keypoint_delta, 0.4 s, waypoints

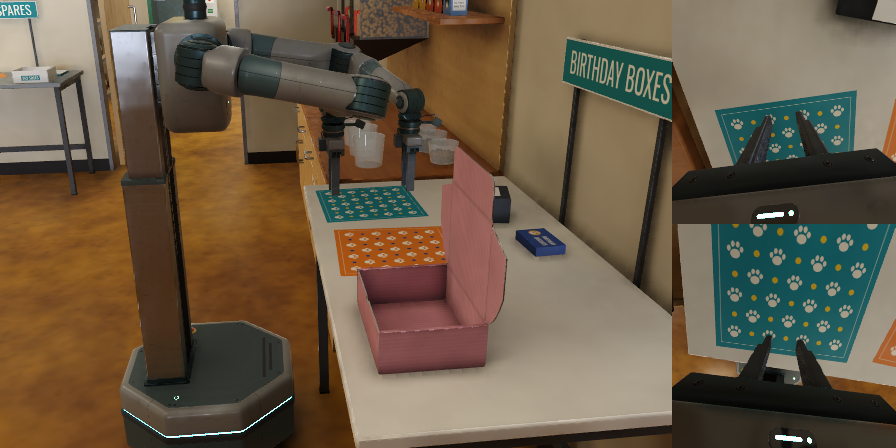R -15 623 1920, 0 100 0, 14 0 -99, 44. L 213 623 1952, 0 100 0, 15 0 -99, 44. Base. Camera 1474, -1 36 93, 100 1 0

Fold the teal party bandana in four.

R498546495499500501499501501 L499547496499500501499499501 B500500500
